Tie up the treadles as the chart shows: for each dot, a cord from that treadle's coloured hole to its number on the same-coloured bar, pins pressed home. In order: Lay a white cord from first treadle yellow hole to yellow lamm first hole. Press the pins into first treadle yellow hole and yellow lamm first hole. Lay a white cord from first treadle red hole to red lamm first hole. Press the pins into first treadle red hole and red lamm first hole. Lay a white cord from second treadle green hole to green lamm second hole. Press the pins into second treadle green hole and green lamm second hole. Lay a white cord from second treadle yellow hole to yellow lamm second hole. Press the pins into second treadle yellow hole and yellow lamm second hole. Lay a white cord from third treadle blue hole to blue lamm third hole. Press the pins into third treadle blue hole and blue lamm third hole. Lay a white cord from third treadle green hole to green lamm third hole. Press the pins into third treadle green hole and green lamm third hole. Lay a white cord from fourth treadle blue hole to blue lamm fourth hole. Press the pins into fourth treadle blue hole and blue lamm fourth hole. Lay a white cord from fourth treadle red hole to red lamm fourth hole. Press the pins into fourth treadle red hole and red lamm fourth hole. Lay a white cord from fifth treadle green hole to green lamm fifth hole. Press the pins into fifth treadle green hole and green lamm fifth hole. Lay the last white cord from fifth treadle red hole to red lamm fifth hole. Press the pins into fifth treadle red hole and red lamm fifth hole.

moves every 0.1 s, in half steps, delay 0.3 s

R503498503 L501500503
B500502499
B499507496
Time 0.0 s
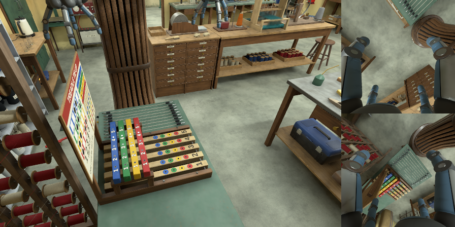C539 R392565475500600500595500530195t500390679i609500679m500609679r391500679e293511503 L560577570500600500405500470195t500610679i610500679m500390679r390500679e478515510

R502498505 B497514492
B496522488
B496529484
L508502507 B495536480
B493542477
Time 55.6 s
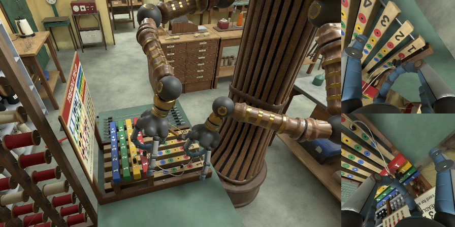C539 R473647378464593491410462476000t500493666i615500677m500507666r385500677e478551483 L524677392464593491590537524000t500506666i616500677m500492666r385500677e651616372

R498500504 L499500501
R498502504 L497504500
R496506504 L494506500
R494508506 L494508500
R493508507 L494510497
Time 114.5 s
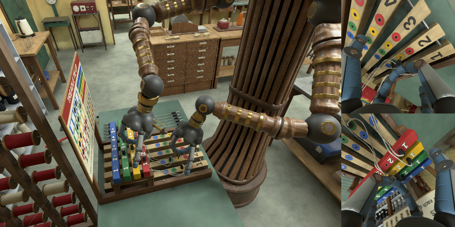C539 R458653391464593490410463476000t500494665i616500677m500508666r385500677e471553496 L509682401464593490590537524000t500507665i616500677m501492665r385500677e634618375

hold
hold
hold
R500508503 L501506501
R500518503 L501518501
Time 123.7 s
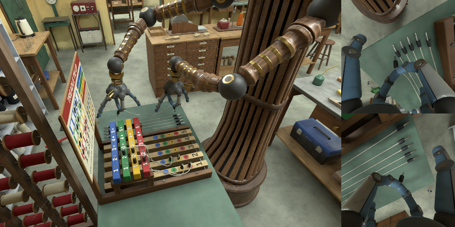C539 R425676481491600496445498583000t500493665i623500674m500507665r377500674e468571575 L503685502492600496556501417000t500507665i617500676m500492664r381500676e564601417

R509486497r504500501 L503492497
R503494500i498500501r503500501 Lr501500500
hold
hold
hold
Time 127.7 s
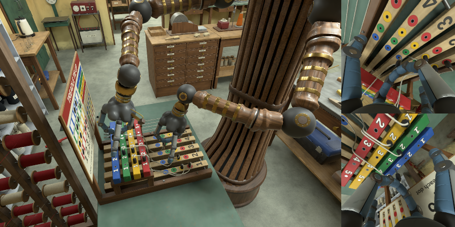C539 R437647399464593492410463478000t500493665i615500677m499507664r385500677e466549505 L491676412465593492591536522000t500507665i616500677m501493664r385500677e612613378

hold
hold
hold
hold
R503498503 L503498503
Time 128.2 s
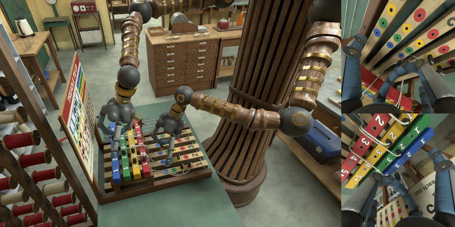C539 R437647398463593491411462476000t500493665i615500677m499507664r385500677e467549505 L488677412464593491590537524000t500507665i616500677m501493664r385500677e611613379

hold
L503498503
hold
hold
hold
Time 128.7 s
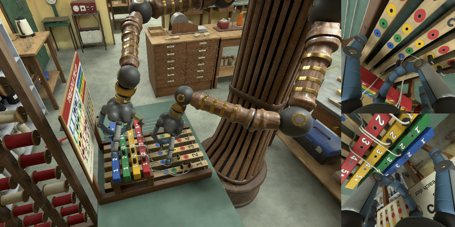C539 R437648398464593491411462476000t500493665i615500677m499507664r385500677e466549505 L488677412464593491590537524000t500507665i616500677m501493664r385500677e611613379

hold
hold
hold
hold
hold
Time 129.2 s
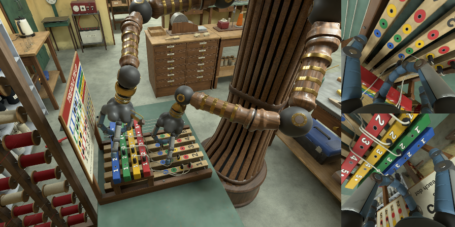C539 R437648398464593491411462476000t500493665i615500677m499507664r385500677e466549505 L488677412464593491590537524000t500507665i616500677m501493664r385500677e611613379

hold
hold
hold
hold
hold
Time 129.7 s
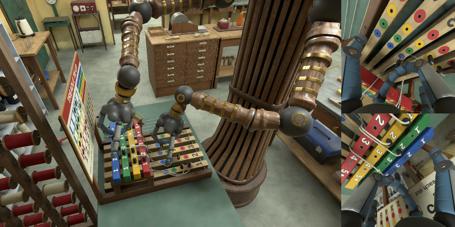C539 R437648398464593491411462476000t500493665i615500677m499507664r385500677e466549505 L488677412464593491590537524000t500507665i616500677m501493664r385500677e611613379

hold
hold
hold
hold
hold
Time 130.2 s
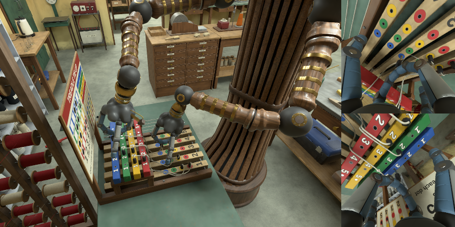C539 R437648398464593491411462476000t500493665i615500677m499507664r385500677e466549505 L488677412464593491590537524000t500507665i616500677m501493664r385500677e611613379

hold
hold
hold
hold
hold
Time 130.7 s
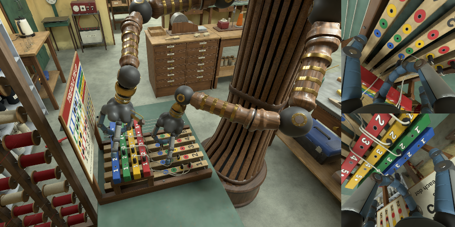C539 R437648398464593491411462476000t500493665i615500677m499507664r385500677e466549505 L488677412464593491590537524000t500507665i616500677m501493664r385500677e611613379

hold
hold
hold
hold
hold
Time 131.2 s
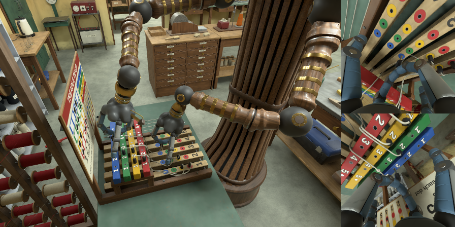C539 R437648398464593491411462476000t500493665i615500677m499507664r385500677e466549505 L488677412464593491590537524000t500507665i616500677m501493664r385500677e611613379

hold
hold
hold
hold
hold
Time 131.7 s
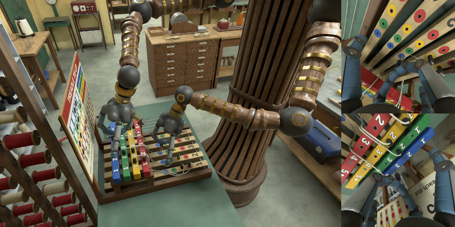C539 R437648398464593491411462476000t500493665i615500677m499507664r385500677e466549505 L488677412464593491590537524000t500507665i616500677m501493664r385500677e611613379

hold
hold
hold
hold
hold
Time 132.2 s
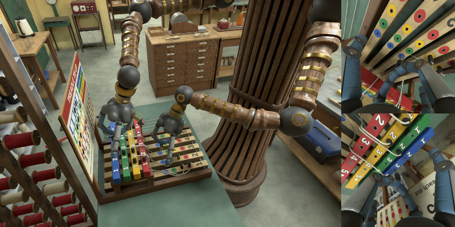C539 R437648398464593491411462476000t500493665i615500677m499507664r385500677e466549505 L488677412464593491590537524000t500507665i616500677m501493664r385500677e611613379

R500500503 L500500500
R498502504 L496502498
R497506506 L493506498
R497508506 L492508497
R496510504 L494508494
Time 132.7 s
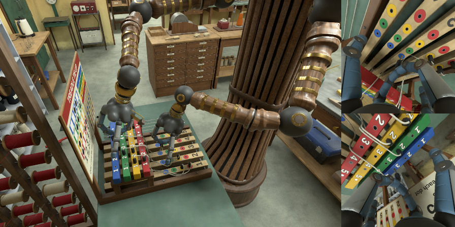C539 R437648399464593491411462476000t500493665i615500677m499507664r385500677e466549505 L488677412464593491590537524000t500507665i616500677m501493664r385500677e610613379

R493508504 L497508494
R493508504 L497510494e490496498
R494508503e504506490 L497510494
R503508500 L503508497
R510504496 L510506502
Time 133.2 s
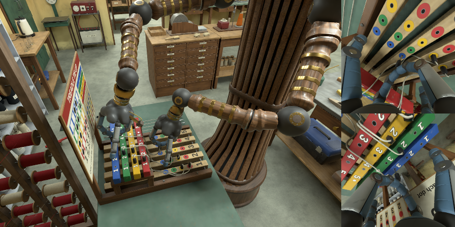C539 R435651400464593491411463476000t500493665i615500677m499507664r385500677e466551505 L486680411464593491590537524000t500507665i616500677m501493664r385500677e609613380

R511502497 L510502502
hold
hold
hold
hold
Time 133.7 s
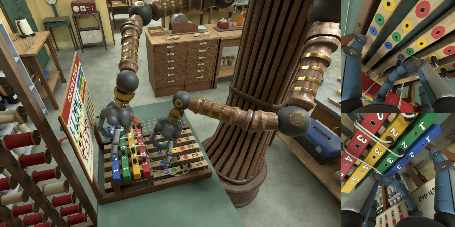C539 R435653399464593491411462476000t500493665i615500677m499507664r385500677e467552505 L486682410464593491590537524000t500507665i616500677m501493664r385500677e610613380

R501506501 L503508500
R503516500 L504518502
R504528502 L503528503
R504538502 L501538501
R501544501 L500540500
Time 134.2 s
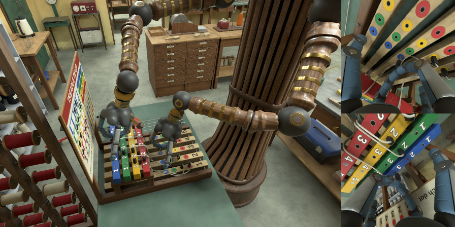C539 R435653399464593491411462476000t500493665i615500677m499507664r385500677e467552505 L486683410464593491590537524000t500507665i616500677m501493664r385500677e610614380

R499538499t500515488e509520486 L499536501
L496528501
R496520498
hold
hold
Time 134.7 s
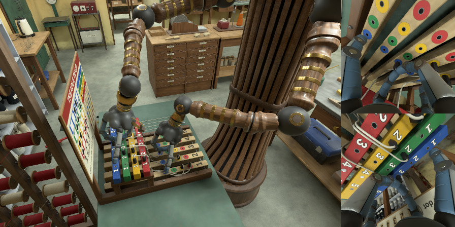C539 R436659399463592490411462476000t500494663i615500677m499508664r385500677e468557503 L487689410463593491589538524000t500507664i616500677m501492664r385500677e610616382

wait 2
R497512500t500514489i501500499m501478483r499500500 L497512503t500486488i501500500m499521483r498500500
R497508500t500507493i511500495m501487489r489500495 L497508503t500493492i510500495m499512489r489500495
R501498504t500496497i520500488m501501496r480500489 L498496504t500504497i517500491m499499496r480500489e493492498
R510484510t500490499i527500483m501508499r478500486 L503482509t500509499i522500486m499491499r477500486e493488496
R525466523500502500500t500490500i521500485m501510500r479500485 L509464519t500509499i519500487m499490500r481500486e496488493
R536448538499506499500 L518450533499504499500t500507501i514500489m500491502r487500490
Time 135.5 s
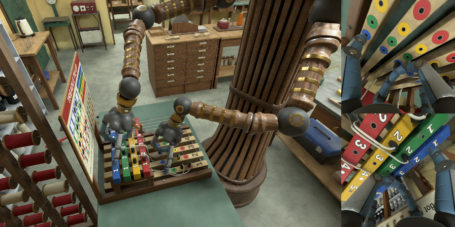C539 R436660399463593490411462476000t500494664i618500676m499508664r382500676e468557503 L487689410464593491590537524000t500507664i618500676m501492663r382500676e610617382

R541448555497512497500m500504501 L521450551497512497500i509500493m500497501
R535458569497518494500t500500499i502500498e482478553 L524458568496520496500t500500501
R519474581497526491500t500501500e483486560 L525472587495526491500
R505488592496534490500e484500573 L526486600495534489500t500499500
R496498600495540486500i503500497e487510579 L526496611495538489500
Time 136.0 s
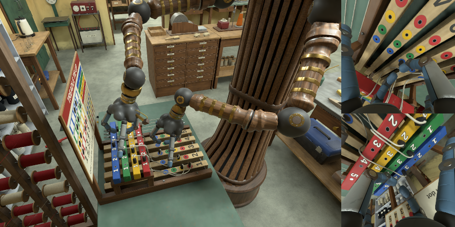C539 R442651407464593491409463481015t500483663i644500659m500517663r355500658e464550512 L489680417464593492591537520015t500517663i644500659m500483662r354500658e610614380

R493500606495542486500e489508585 L528500617493540487500
R490500606493544487500e494510586 L530500621493542487500
R492502604493544487500e498514588 L530500618493544487500
R490508600495542486500 L525502614493542487500
R488520594496542487500 L523508608495542489500e432482548
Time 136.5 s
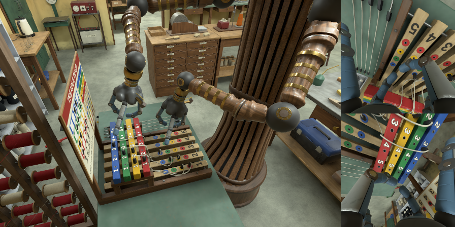C539 R443648433471596496405472513014t500483663i644500660m500517663r354500658e459548535 L496676445471596497595528487014t500517663i646500657m500483662r354500658e599610383

R481538587495542489500 L516516598495542489500e435478551
R478558579493542487500 L509522588495542489500
R474576572493542487500 L502530581496542487500
R467588564495542489500e520564536 L497534572495542489500
R462592553495542489500e521564522 L496538562495542489500
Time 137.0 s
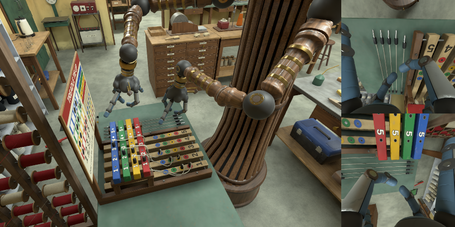C539 R439653460482598499416485552014t500484663i643500660m500517663r354500658e461554560 L503679476482598499584515448014t500517663i646500657m500483662r354500658e580605396

R456592544493542490500e521566510 L496538554495540489500
R448590527493540490500e519566488 L495538541495540489500
R439586511493540490500e515564464 L494536525493540490500
R438576496495536491500e511558445 L494532511495536491500
R442562486494530494500e509548437 L496528504496532493500
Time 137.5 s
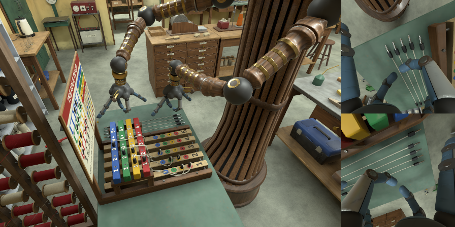C539 R429677476494600498443498582014t500484663i643500660m500517663r354500658e467572570 L502689496494600498557502418014t500517663i646500657m500483662r354500658e566601413

R458542488496522498500e506532448 L497520500497522494500
R476522492497514500500 L500510500500512497500
R490506496 L503502500500506500500
hold
hold
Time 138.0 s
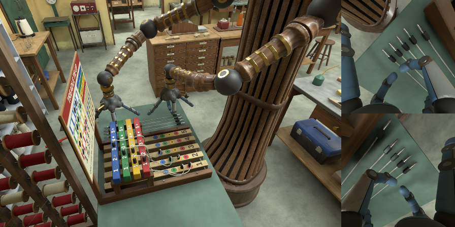C539 R414697476503600494472506596014t500484663i643500660m500517663r354500658e469585558 L500698499502600493528493404014t500517663i646500657m500483662r354500658e560599424

hold
hold
hold
R503496497 L501498499
hold
hold
